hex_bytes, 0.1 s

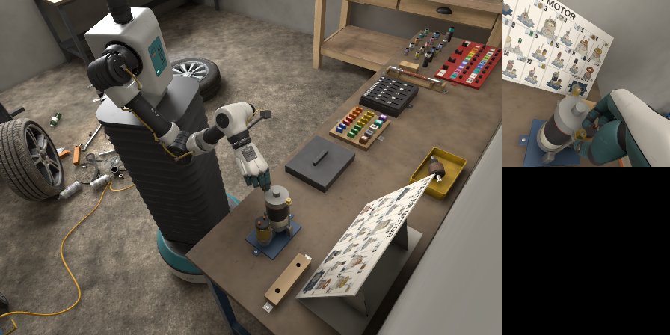R -36 767 639, 12 99 -8, 42 -13 -90, 9, tips 15 29 125, 15 64 125, 7 43 69, -10 40 62, -21 39 56. Base. Camera 970, -7 73 68, 100 10 0

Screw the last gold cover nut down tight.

80080080081980C5C1E94800800800800800800800800800800800800800800800800800800
